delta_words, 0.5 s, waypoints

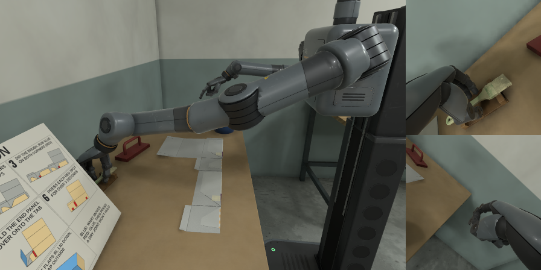R 46 308 1360, -18 98 0, -98 -18 0, 0, tips 35 77 94, 30 110 121, 6 40 65, -13 37 59. L -342 410 673, 1 100 0, 98 -1 -21, 28, tips 16 -25 124, 25 -69 125, 6 -69 124, -13 -40 66. Base. Camera 440, 0 37 93, 100 1 0

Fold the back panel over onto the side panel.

R right 0 tipaway 0t501500501i500500500m500500500r500500500 L left 1 up 54 tipaway 0 open 1t500500500i500500500m500501500r500500500 B500500500
